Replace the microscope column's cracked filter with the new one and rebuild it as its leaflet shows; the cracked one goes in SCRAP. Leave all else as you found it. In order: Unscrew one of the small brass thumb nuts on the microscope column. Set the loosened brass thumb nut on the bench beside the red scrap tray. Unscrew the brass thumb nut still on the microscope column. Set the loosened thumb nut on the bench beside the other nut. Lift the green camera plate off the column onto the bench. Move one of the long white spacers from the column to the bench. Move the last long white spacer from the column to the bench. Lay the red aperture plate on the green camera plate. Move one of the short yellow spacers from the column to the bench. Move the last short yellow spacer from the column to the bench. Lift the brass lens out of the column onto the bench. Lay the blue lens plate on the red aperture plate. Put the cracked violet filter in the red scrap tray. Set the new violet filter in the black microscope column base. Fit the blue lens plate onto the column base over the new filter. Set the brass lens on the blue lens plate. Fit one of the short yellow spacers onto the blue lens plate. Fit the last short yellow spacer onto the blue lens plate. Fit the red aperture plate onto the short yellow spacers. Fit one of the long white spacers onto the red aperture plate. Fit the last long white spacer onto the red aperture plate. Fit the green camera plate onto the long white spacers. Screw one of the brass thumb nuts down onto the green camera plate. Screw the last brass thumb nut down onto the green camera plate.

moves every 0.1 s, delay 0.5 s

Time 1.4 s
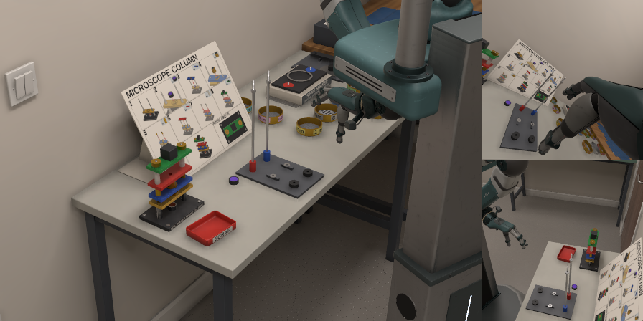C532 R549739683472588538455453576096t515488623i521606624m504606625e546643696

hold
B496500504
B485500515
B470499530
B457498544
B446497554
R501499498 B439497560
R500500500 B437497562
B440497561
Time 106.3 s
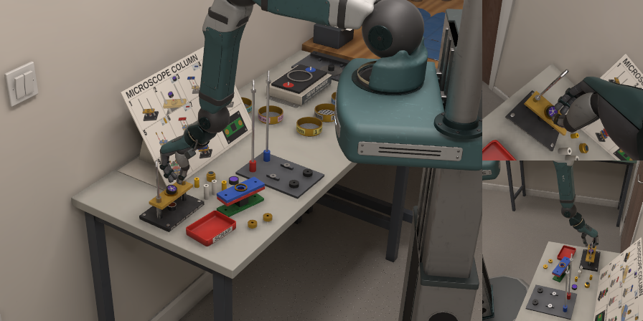C532 R457774673500600500418499558007t516535623i523557624m506558624e497635649

R500500500500500500500t500504500i500496500m500496500 B500500500
Rt500498500i500501500m500504500
Rt500484500i500519500m500519500
Rt500482500i501521500m500521500
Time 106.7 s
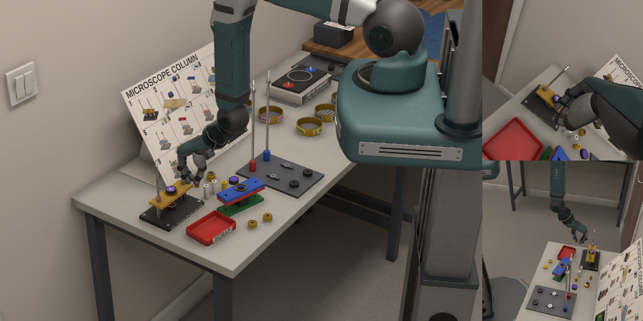C532 R465772667500600500418500558004t515536624i524556625m506555625e497632648

Rt500486500i500517500
hold
Ri499502500
hold
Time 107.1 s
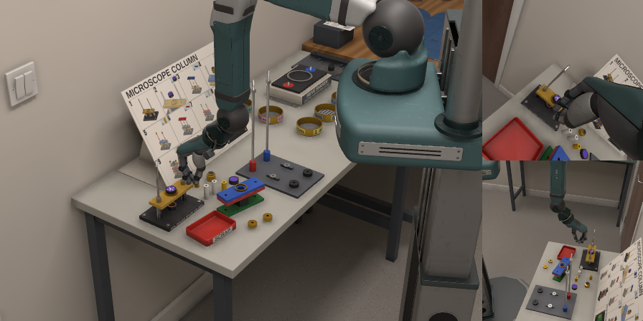C532 R465772667500600500418500558009t515534624i524557626m506558625e497632648

hold
hold
R499496501
R498492502
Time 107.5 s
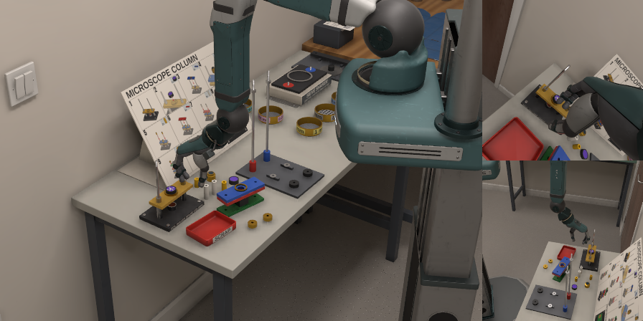C532 R465772667500600500418500558039t515520624i524574626m506573625e497632648

R489497509
R477507517
R468520523
R466528524
R476531517
R489529508
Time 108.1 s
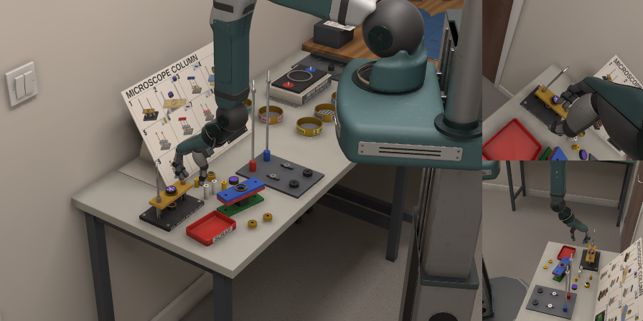C532 R463770668500600500418499558039t515520624i524574626m506573625e497630648

R498519502
R500508501
hold
R500500500500500500500
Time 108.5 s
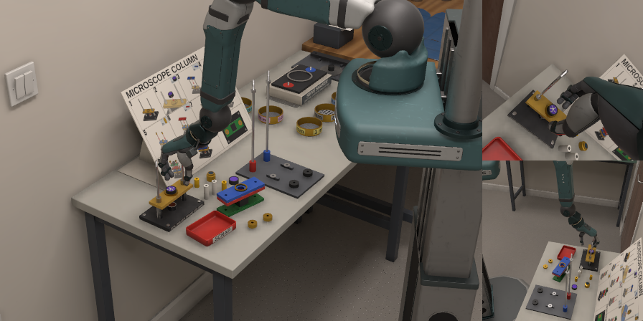C532 R451779676500600500418500558039t515520624i524574626m506573625e497643649

hold
Rt500504500i500496500m500496500
Rt500506500i500494500m500495500
Ri500494500m500495500
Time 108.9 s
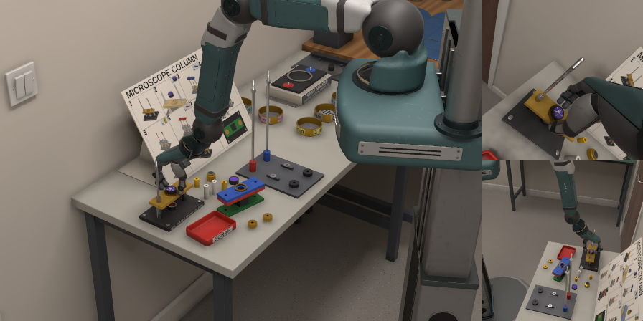C532 R450785677500600500418500558039t515520624i524574626m506573625e497649649

Rt500505500i500494500m500495500
Rt500504500i500494500m500495500
Rt500504500i500494500m500495500
Rt500501500i500498500m500499500
Rt500504499i500497499m500498499
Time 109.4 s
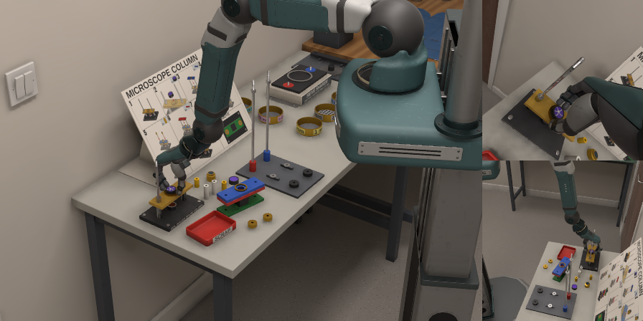C532 R450785677500600500418500558028t515525624i524568626m506568625e497649649

Rt501509498i499496498m500496498
Rt501510497i499494498m500494497
hold
R501492499t501510497i499493498m500493497
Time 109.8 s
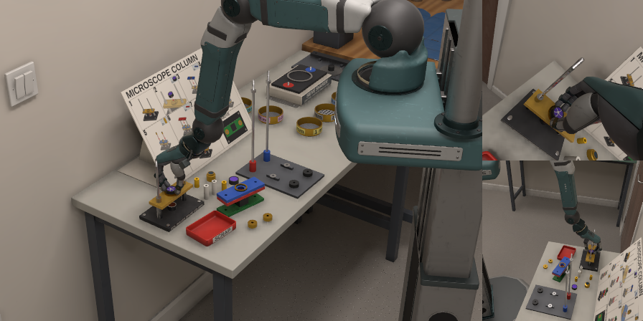C532 R450785678500600500418500558024t515527625i524565626m506566626e497648649

R502481498t501509498
R510472493t501507499m500495499
R521469485t501508498
R532476477t501510498
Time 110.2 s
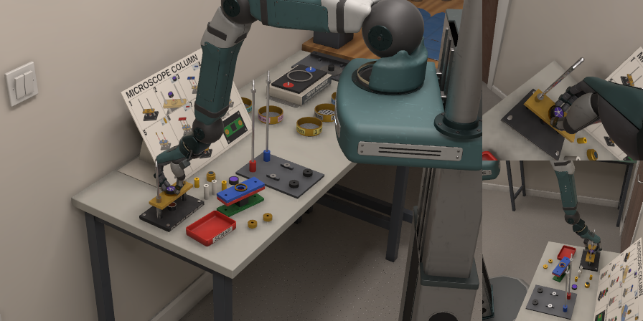C532 R450785678500600500418500558022t515529624i524565626m506567626e497649649

R539486471t502511498
R541499467
R538509467500499499500t502511497m500495498
R530524472500498499500
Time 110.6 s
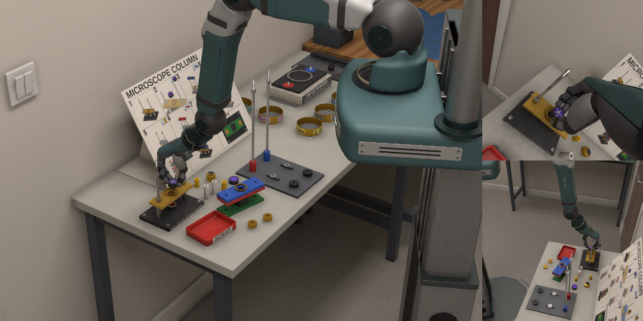C532 R454776674500600500418500558022t515528624i524564625m506565625e497638649

R521539479t501508498i499496499m500497499
R512548487
R506549494500500500500
R503539498t501509498i499495499m500496499
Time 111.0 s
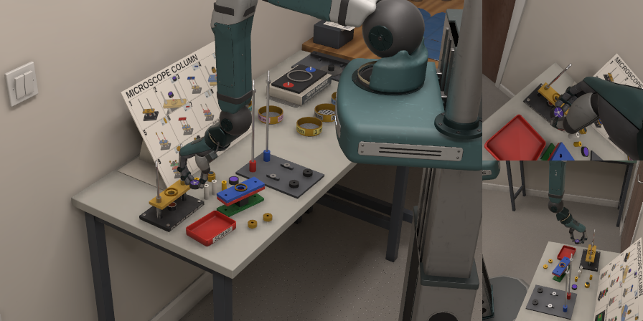C532 R470774662500600500418500557021t515528625i524564625m506565625e497633648

R501527499t501510498i499494499
R500514500t501511497
hold
Rm500495498
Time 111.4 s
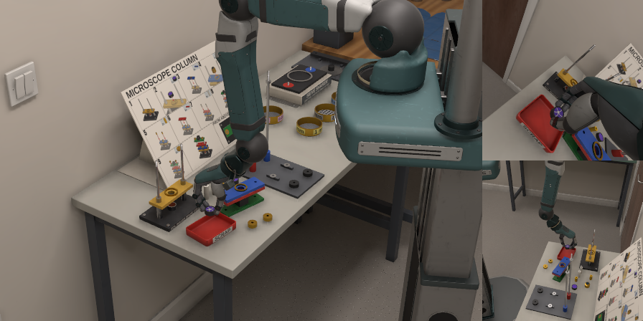C532 R476792656500600500417500556022t516528624i524564625m506565625e496651647

hold
Rt501509498m500496498
Rt500504499i500498499m500498499
R500499500t500499500i500501500m500501500
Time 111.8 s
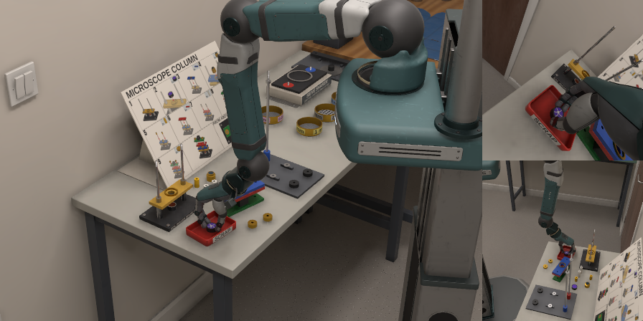C532 R476799655500600500417500556021t516528624i524564626m506565626e496659646

R500498500t500497500i500503500m500503500
R500497500t500496500i500505500m500505500
R500489500t500491500i500511500m500510500
R500477500t500494500i500508500m500507500
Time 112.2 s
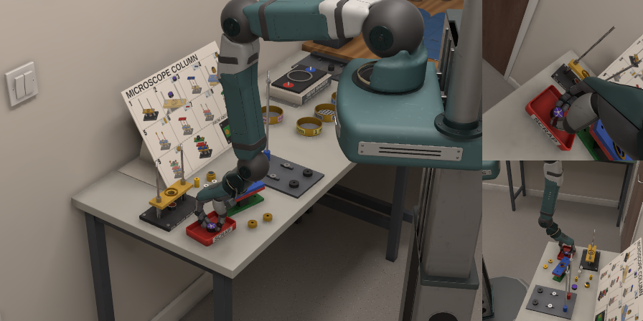C532 R476799655500600500417500556022t516528624i524564626m506565625e496658647

R501463505500501500500i500504500
R503453512500503500500
R506456527500507500500
R510468541500510500500
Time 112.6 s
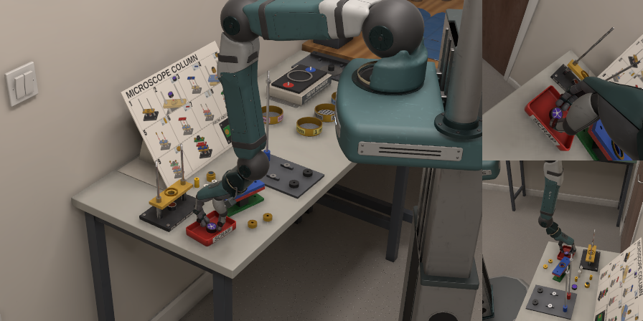C532 R476796655500600500417500556036t515521624i524573626m506573625e496656647

R512485551500512500500
R514497556500513500500
R515506558500512499500
R515511557500512499500
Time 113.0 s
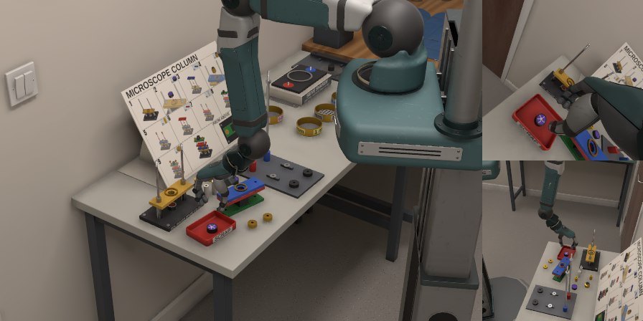C532 R478780661500600500420500560040t515520624i524575626m506575625e498640650

R514514557500511500500
R514516556501510500500
R514524551501509500500
R513532545500508500500
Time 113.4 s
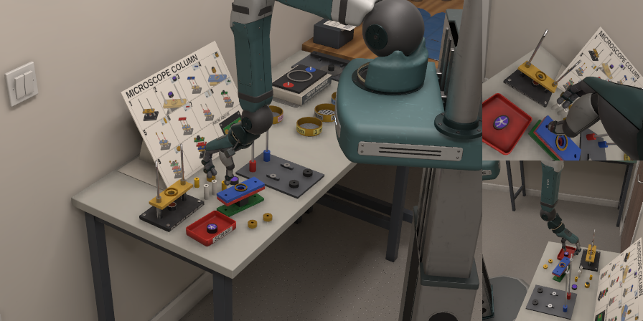C532 R484778685500600500433500574040t515520624i524574626m506575625e508636661

R509534530500505500500
R505530514
R502520504
R501509501
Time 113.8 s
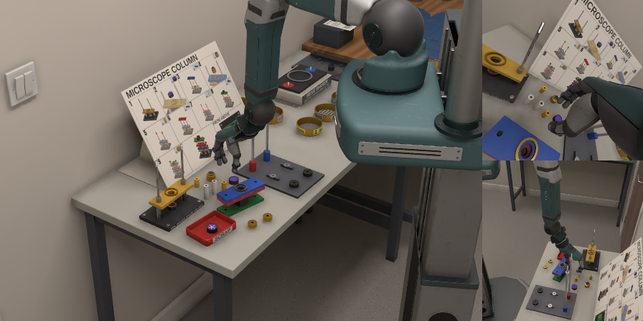C532 R488784705500600500443500582040t515520624i524574626m506575625e517645669

hold
R500500500
hold
hold
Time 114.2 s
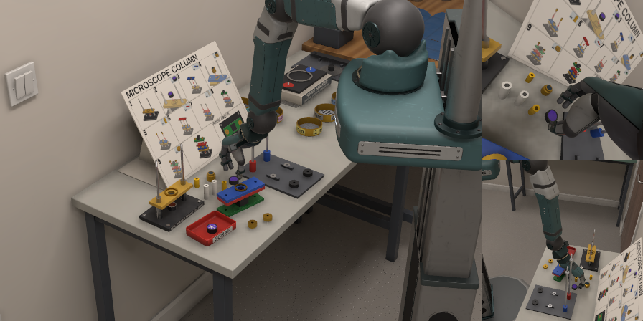C532 R490796713500600499447501585040t515520624i524574626m506575625e521659671

R500504500
R500507500
R500510500
R500509501
R500505501
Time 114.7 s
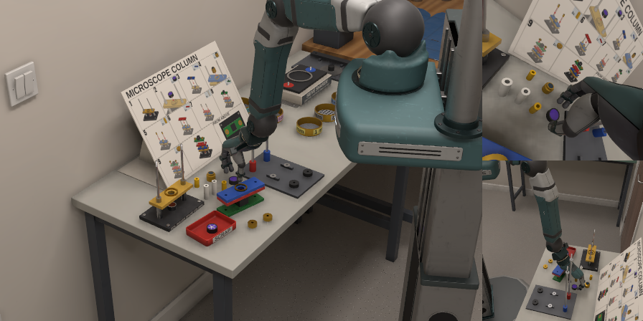C532 R491797713500600500447500585040t515520624i524574626m506575625e521659671

R501502500
hold
R500500500
Rt500506500i500493499m500495500
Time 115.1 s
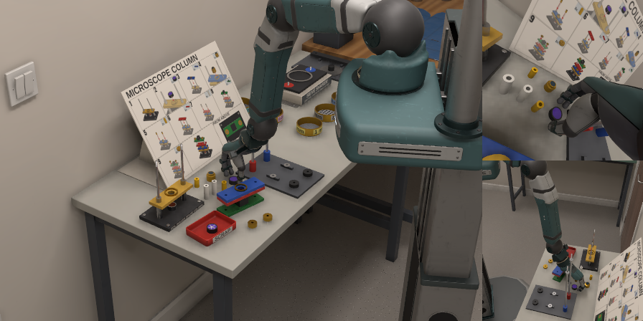C532 R490800713500600500447500585040t515520624i524574626m506575625e522663670

hold
Rt500506500i500494500m500495500
Rt500504500i500496500m500495500
Rt500504500i500496500m500495500
Rt500504500i500495500m500495500
